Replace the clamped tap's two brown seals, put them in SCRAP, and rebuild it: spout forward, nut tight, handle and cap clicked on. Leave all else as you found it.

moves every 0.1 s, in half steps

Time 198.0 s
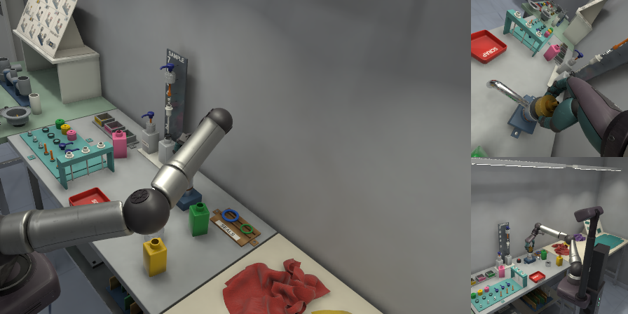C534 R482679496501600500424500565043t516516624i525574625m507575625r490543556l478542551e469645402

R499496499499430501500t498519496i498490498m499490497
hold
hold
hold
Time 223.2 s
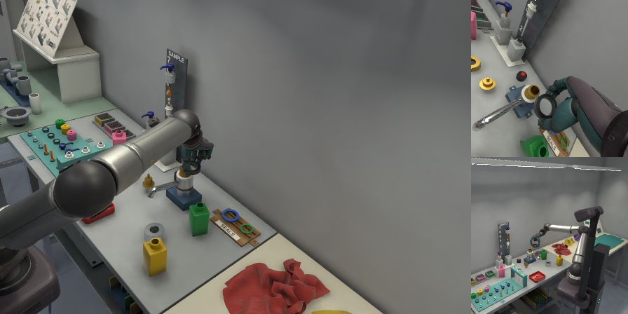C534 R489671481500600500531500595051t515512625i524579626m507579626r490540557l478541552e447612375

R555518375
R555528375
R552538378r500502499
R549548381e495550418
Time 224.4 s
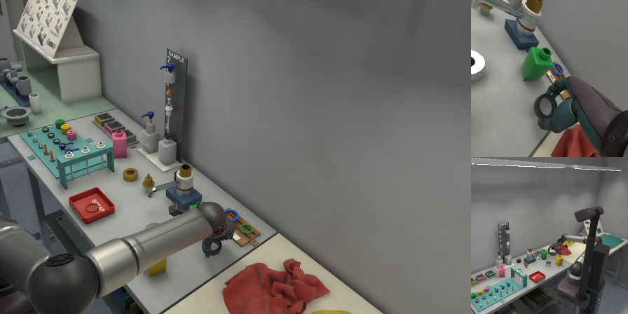C534 R509706436500600500531500595051t515512625i524579625m507579626r490543556l478542551e448636343

R500558494
R499538499t501509499i499495500m500496499
Rt500503500i500498500m500499500
Rt500499500i500501500m500501500
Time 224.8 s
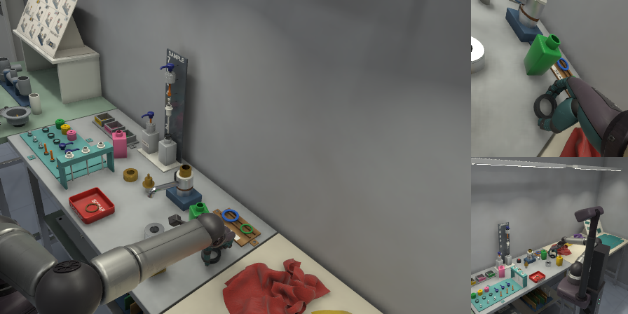C534 R510713435500600500531500595052t515511625i524579625m507578625r490543556l478542551e449639343

R497502500t500497500i500503500m500504500
Rt500496500i500506500m500506500
Rt500494500i500509500m500510500r500500503l501498502
Rt500494500i500509500m500510500r500499504l500499503
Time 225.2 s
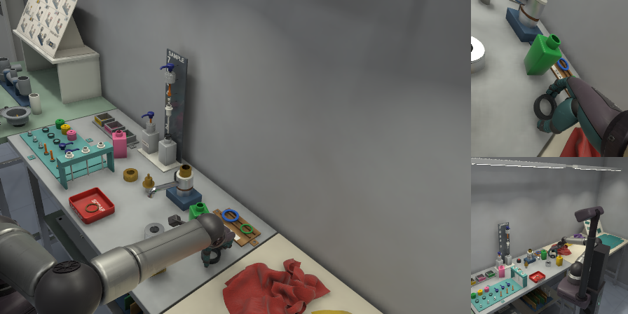C534 R509713435500600500531500595064t515506625i524586625m507585625r490543557l479541552e449639342

Ri500507499m500508500r500498507l501498506
Ri500504500m500506501r500499504l500499505
Rm500503501r500499506l500499505
Rt500505500i500496500m500498500r500499503
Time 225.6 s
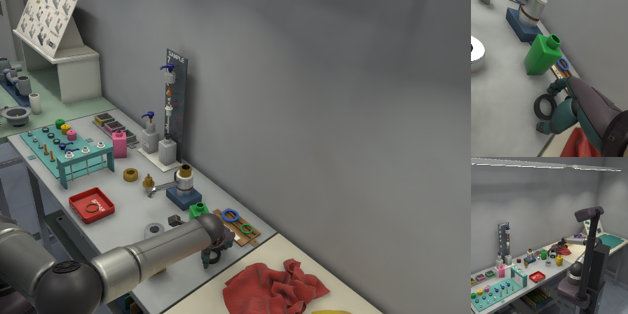C534 R509713435500600500531500595071t515504625i524591625m507589625r490541564l478539558e449639342

Rt500510500i500493500m500495500r499500500l501500499
Rt501513500i500492500m500493500r500500497
Rt501512500i500494500m500493500
Rt500507500i500498500m500497500r500500497l501500498
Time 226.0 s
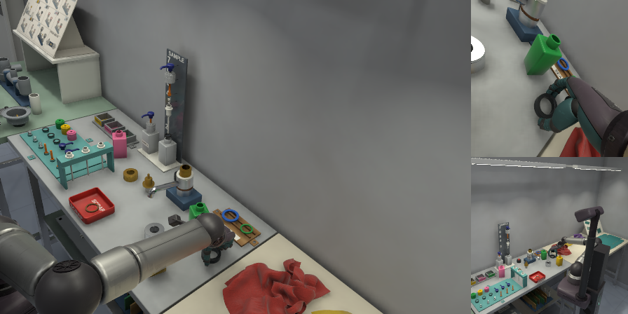C534 R509713435500600500531500595055t515513625i524583625m506582625r490540562l479539557e449639343

R499494501t500503500m499500500r500500498
R499482501t500498500i500502500m500503500r500500501l500500501
R499462501t500494499i500505500m500505500r500499503
R497436500t500492499i500505500m500505500
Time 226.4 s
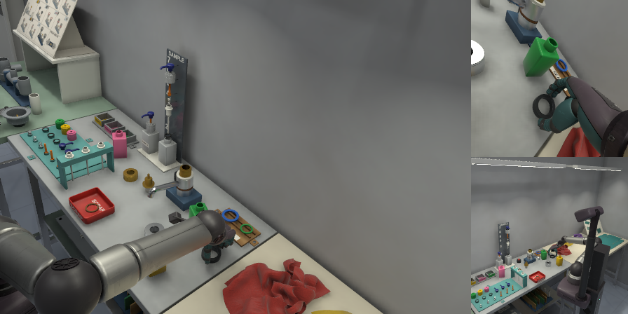C534 R510710436500600500531500595061t515510624i524586625m506586625r490540563l479539557e449638343

R493414507t500494500r500500502l500500502
R489394522r500500502e484458512
R477386544l500500502
R467388567r500500501
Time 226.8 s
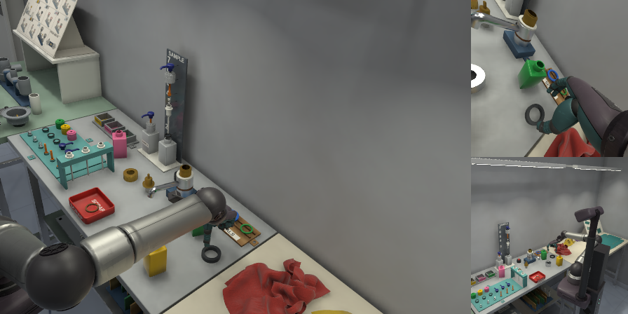C534 R508693439500600500531500595068t515505624i524588625m506588625r490540565l479539559e446631344

R457398588503500500500
R451412604
R447426611
R445436617e507452576
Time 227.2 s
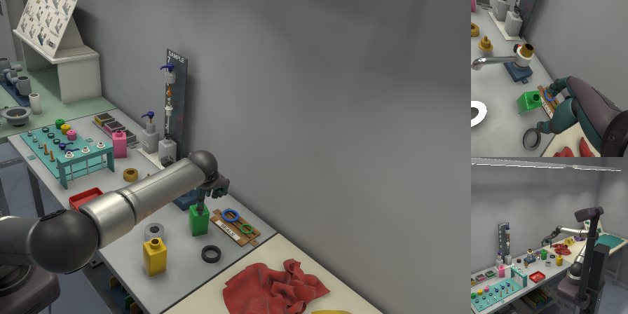C534 R500679456500600501531499595068t515505625i524588625m506588625r490540566l479539559e445621354

R442446622e509456580
R442454625e509460586
R441464627e508464590
R440474628
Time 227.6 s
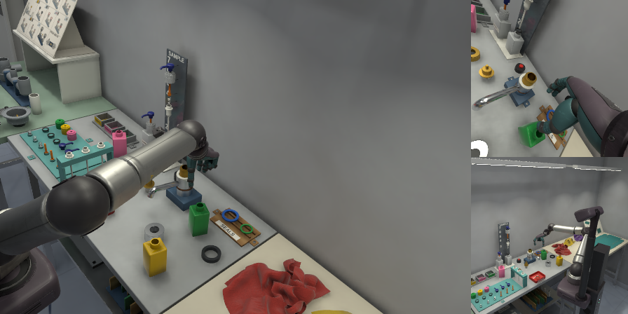C534 R491672476500600501531499595068t515505625i524588625m506588625r490540566l479539559e447614367

R441488621501500499500
R447500611
R458522583
R475546553
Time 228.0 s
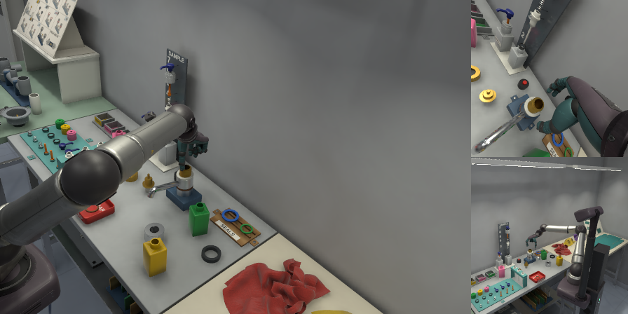C534 R483673494501600501531499595068t515505625i524588625m506588625r490540566l479539559e448611382

R487564523
R493570507e520518510
R496566502t500504500i500494500m500495500e520520504
R499554499e516516503
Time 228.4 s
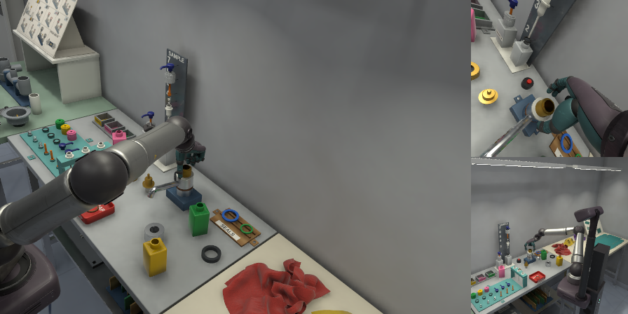C534 R482683496501600501531499595066t515506625i524587625m506587625r490540566l479539559e450613385

R499538499t500504500m500495500
R499520499t500504500i500495500m500495500
Rt500504500i500495500m500495500
Rt500504500i500495500m500495500
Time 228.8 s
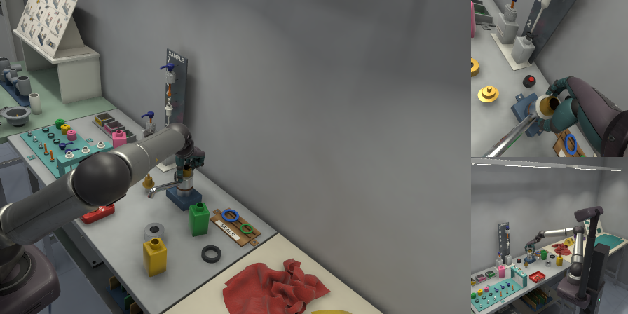C534 R482688496501600501531499595054t515511625i524580625m506580625r490540566l479539559e451614386

Rt500499500i500499500m500496500
Ri500501500m500499500
Rt500505500i500498500
Rt500510500i499495500m500497500r500501498l500500498
Rt501513499i499494500m500495499r500500497l501500497
hold
R499498499t501512499i500493499m500493499r500500497l501501497
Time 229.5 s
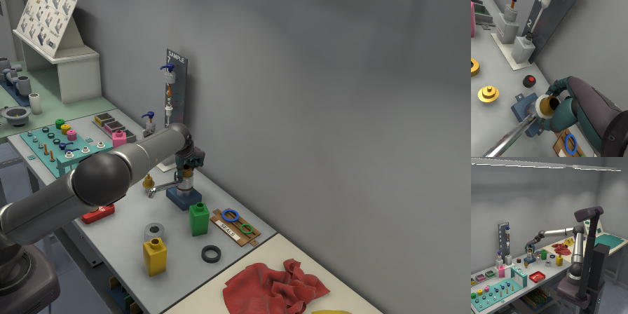C534 R482688496501600501531499595051t515512625i524579626m506578625r490540563l479539557e451614386

R499486499r500500497
R499472499l500500498
R499454499i499493499r500500497l500500498
R499440499
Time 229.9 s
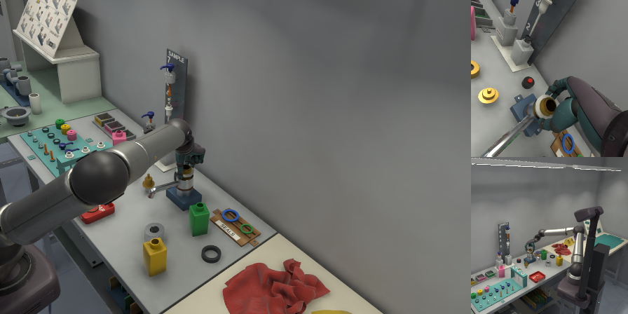C534 R482685496501600501531499595050t515512625i524578625m506577625r491540560l479540554e451613386

R496432499r500501497l500501498
R487432502501496501500
R463446515500492500500
R435464528500488500500r499501499l500501499e489488512
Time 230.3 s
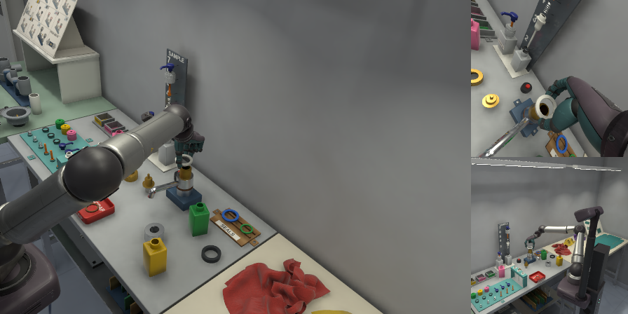C534 R479673497500600502529498596050t515512625i524578625m506577625r491541557l479541552e448611385

R403490543500484500500e489486525
R383508551500480500500e491488532
R374524554500478500500r500501499l500500499e491488543
R370538556500478500500e493492550
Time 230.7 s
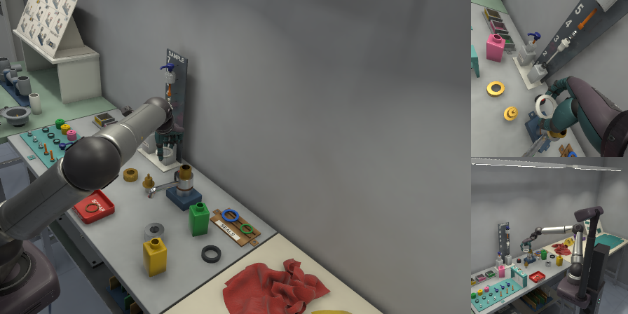C534 R461675505500600501518499598050t515512625i524578625m506577625r490542556l478542551e446608390

R374550554500478500500
R377560551501478501500
R385572548501478501500
R396584544501478501500
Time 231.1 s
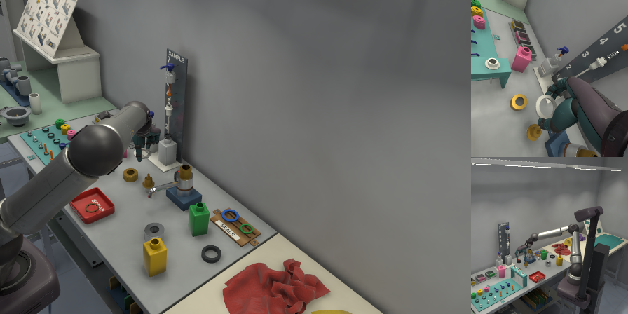C534 R442685514500600501506499600050t515512625i524578625m506577625r490542556l478542551e445608399

R418590535500480500500e510520567
R442588523500484500500e516526557
R467574511500488500500
R485554502
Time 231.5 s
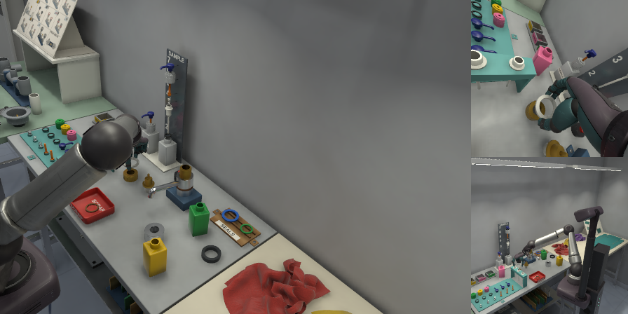C534 R433698518500600501498499600050t515512625i524578625m506577625r490542556l478542551e447611409

R494532500
R499514499
hold
hold
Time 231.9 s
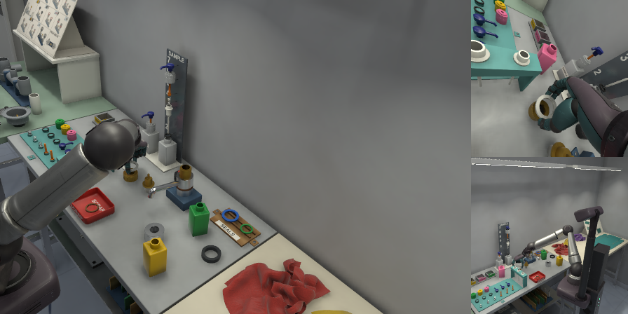C534 R432702518500600501496499600050t515512625i524578625m506577625r490542556l478542551e448612411

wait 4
R503498497
hold
hold
hold
R499498499
hold
R499500499
R499506499
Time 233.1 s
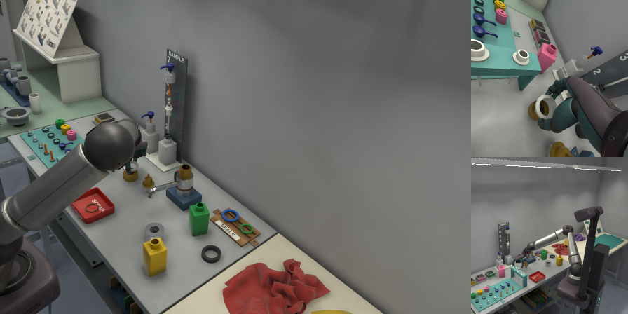C534 R432702518500600501496499600050t515512625i524578625m506577625r490542556l478542551e448612411

R499512499
R499524499
R501530499
R501530499
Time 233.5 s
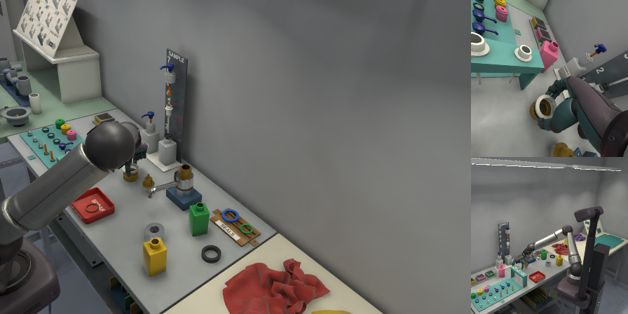C534 R432705518500600501496499600050t515512625i524578625m506577625r490542556l478542551e448613412

R500524497t500509499i500495500m500495499r500501500
Rt500503500i500498500m500498500
Rt500499500i500501500m500501500r500499500
Rt500497500i500503500m500503500r500499500
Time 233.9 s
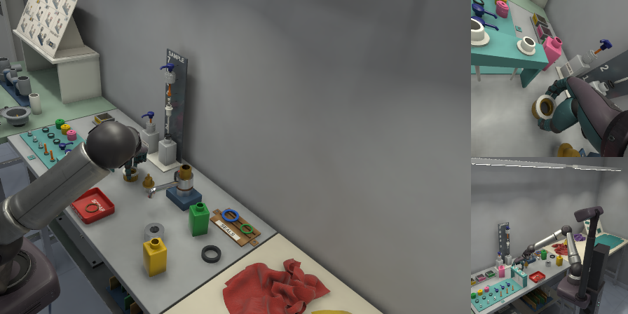C534 R432708518500600501496499600052t515511625i524578626m506578626r490543556l478542551e448613414

Rt500495500i500505500m500505500
Rt500493500i500508500m500509500r500499504l500499504
Rt500497500m500507500r500499503l500499503
Rr500499507l501498506
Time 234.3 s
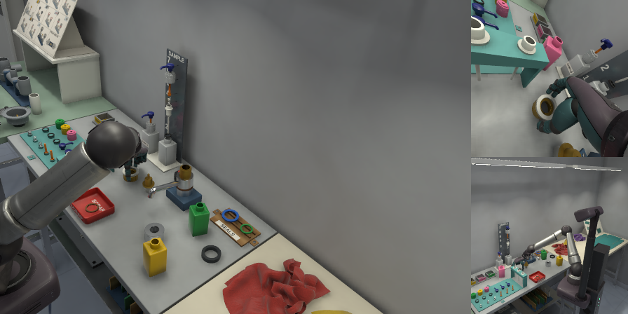C534 R432708518500600501496499600064t515505625i524585626m506585626r490541558l478541553e448613414

Rt500502500i500501500l500500503
Rl500500503
Rr500500502l500500502
Rr500500502
Rr500500502
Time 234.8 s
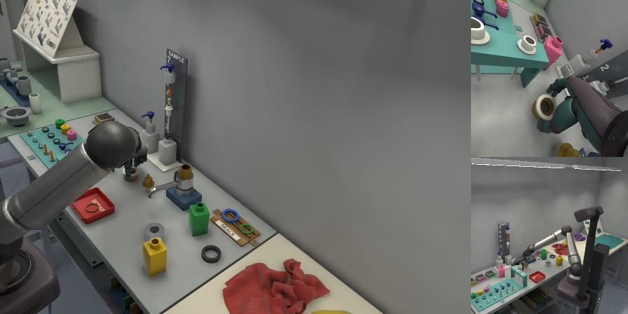C534 R432708518500600501496499600065t515507625i524587626m506587626r490540565l478540558e448613414

Rl501500501
hold
R500492500t500498500i500501500m500501500
R500480500l500499501
R501458499
R500434497501502499500
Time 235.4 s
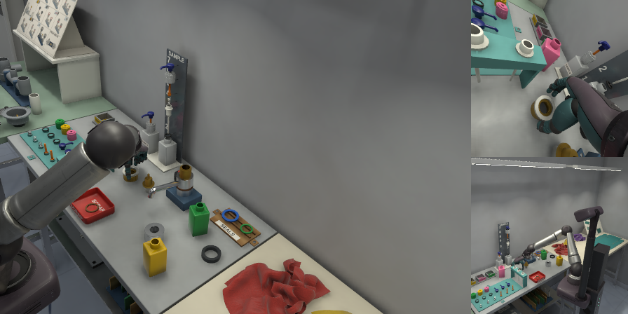C534 R432706518500600501497499600067t515505625i524588626m506588626r490540566l479539560e448613413

R512412492500506500500e490480459
R530392484500512500500e488476447
R555388474500516500500e492478437
R577392461500520500500e492482431
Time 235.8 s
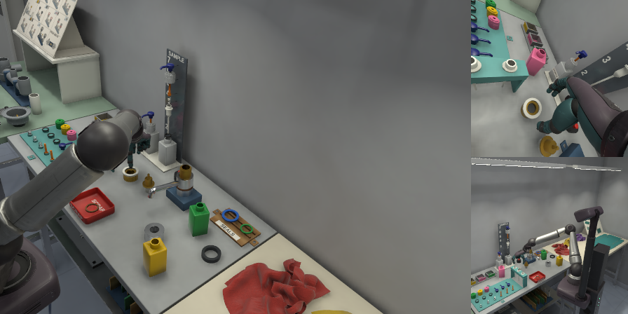C534 R436690517500600502502498600068t515505625i524588626m506588626r490540566l479539560e446609405

R594404455499520501500
R607416448499520501500
R614426446499520501500
R623438443499522499500
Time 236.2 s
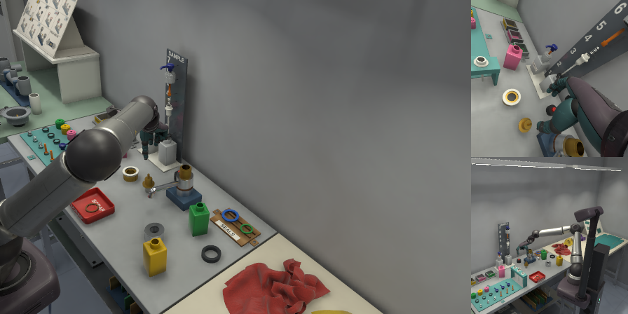C534 R453676509500600501513499599068t515505625i524588626m506588626r490540566l479539560e446608394

R624452442499522499500e509508454
R628466440499520499500
R616488445499518501500
R598514453499516501500
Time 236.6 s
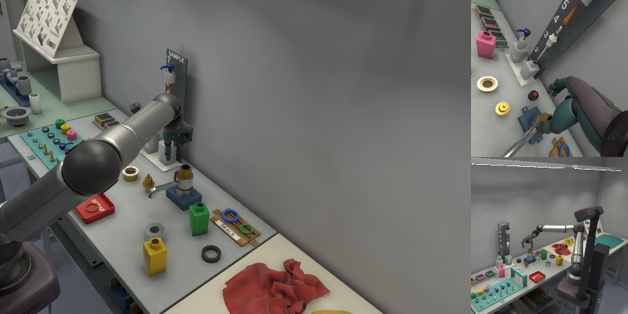C534 R473669500500600501525499597068t515505625i524588626m506588626r490540566l479539560e447609387

R567544466500514500500
R539570481
R514586491
R503584497499502499500e519520509
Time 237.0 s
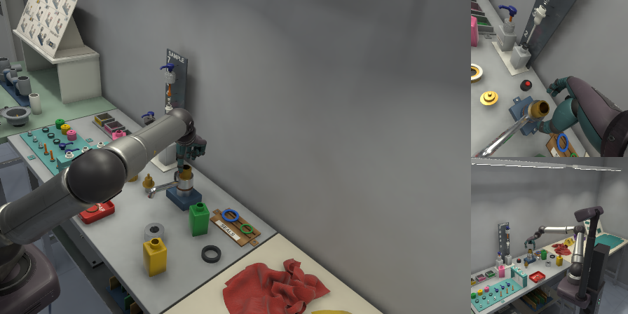C534 R482677496500600500530500595068t515505625i524588626m506588626r490540566l479539560e450612385

R497572500t500504500i500496500m500495500
R499558499
R499540499i500496500m500495500
R499522499t500503500i500495500m500495500
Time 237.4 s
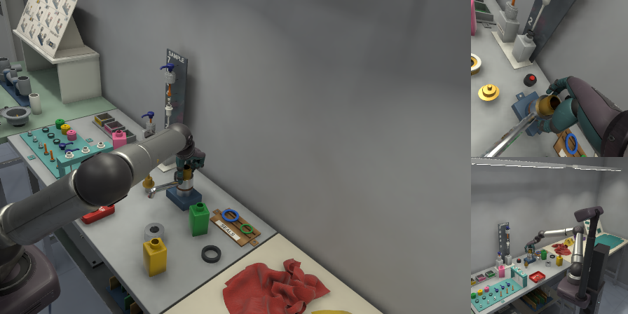C534 R482689496500600500531500595060t515508625i524584626m506583626r490540566l479539560e452615387

Rt500503500m500495500
Rt500504500i500495500m500495500
Rt500504500i500495500m500494500
Rt500504500i500495500m500494500
Rt501508499i499495499m500495498
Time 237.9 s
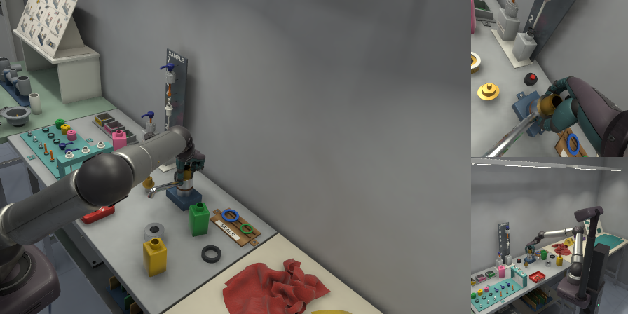C534 R483691496500600500531500595051t515512625i524578626m506577626r490540566l479539560e452615387

R497498497t502530493i498486497m500486495r500500498l500501498
Rt505549483i497476494m500477491r500500497l501500497
Rt506553479i497473493m499474490l501500497
Rt506554477i497470491m499471488r500500497l501501497
Ri497469491r500500497l501500497
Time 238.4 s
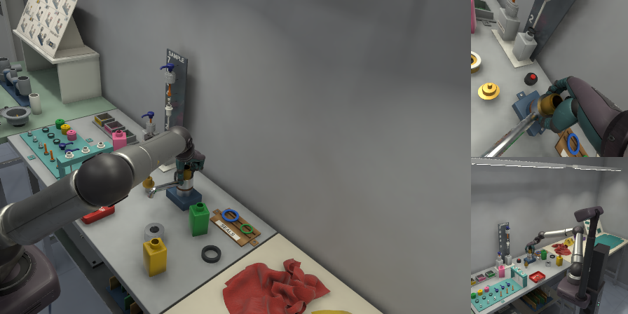C534 R482691495500600500531500595047t515515624i523578625m505577625r490540563l479539556e452615387

R497496500l500500498
R494496500r500500497l500500498
hold
Rr500501497l500501498
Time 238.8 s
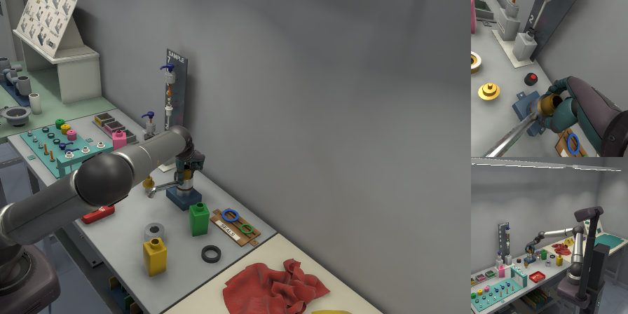C534 R482691496500600500531500595047t514515624i523578625m505577625r491540559l479540554e452615387

hold
hold
R496486499r499501499l500501499
R496474499
R496458499
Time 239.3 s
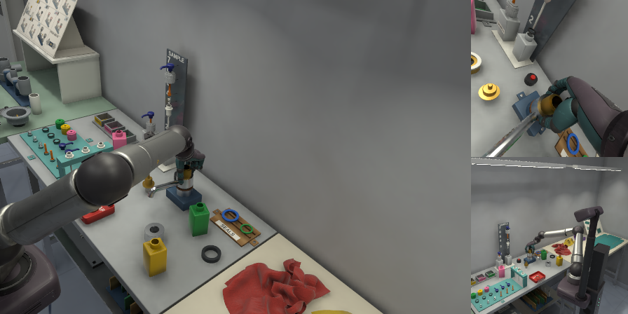C534 R482690496500600500531500595047t514515624i523578625m505577625r490541557l479541552e452614387

R497446500r500501499l500501499
R496440499
R497440500
R497436500
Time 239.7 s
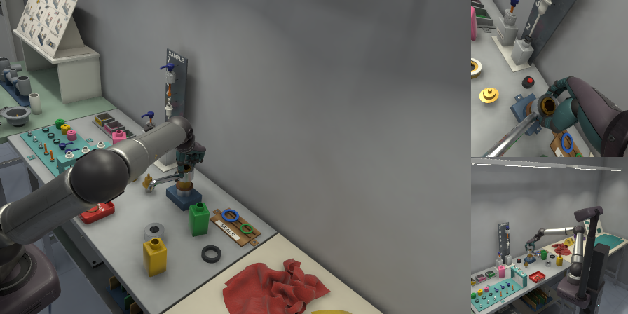C534 R482683496500600500531500595047t514515624i523578625m505576625r490542556l478542551e450612386

R496438499e494494495
R496438499500494500500e498500493
R493438496500488500500
R474444493501476501500
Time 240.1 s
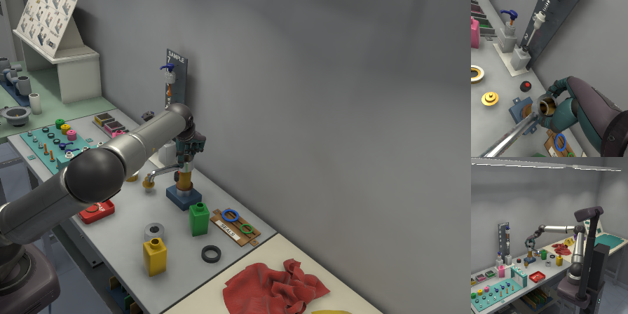C534 R482672496500600500529500596047t515515625i523577625m505576625r490542556l478542551e449611384

R453456490501464501500
R434476484501456501500
R424494483503452500500
R420510482503450500500
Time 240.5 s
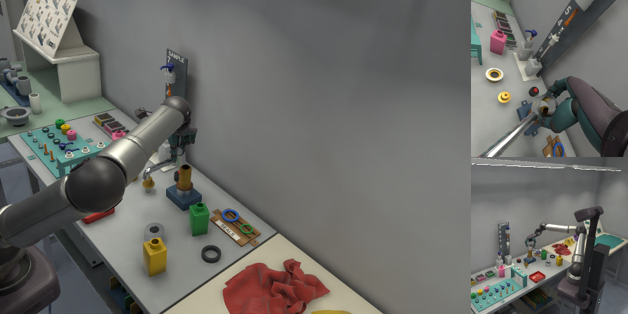C534 R474667494500600501511499599047t515515625i523577625m505576625r490542556l478542551e451614380

R420520482503450500500e531544477
R421528483501450501500e534550482
R423534485501450501500e538554488
R424538483501450501500
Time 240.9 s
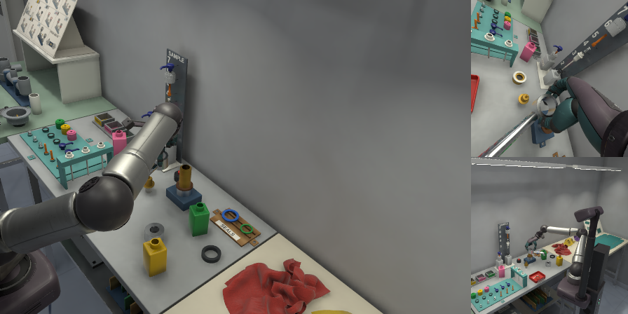C534 R460672491500600503479497598047t515515625i523577625m505576625r490542556l478542551e456622376

R427540483501450501500t506554476m500472490r500501499
R430546483501450501500
R433550486503450500500
R435554485501450499500
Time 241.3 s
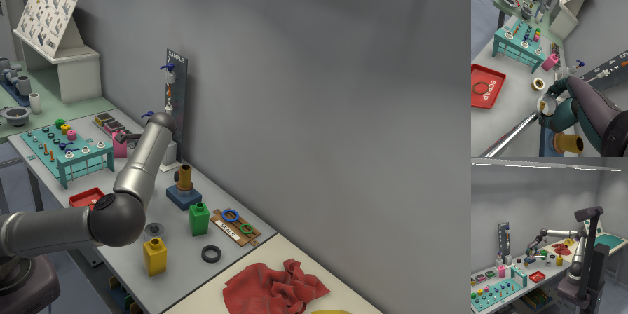C534 R449679489499600504452496588047t515515625i523577625m505576625r490543555l478542551e461630376

R438556488501450499500
R444560488500450500500
R448564489501450501500e533568529
R455570490501450501500e532570534
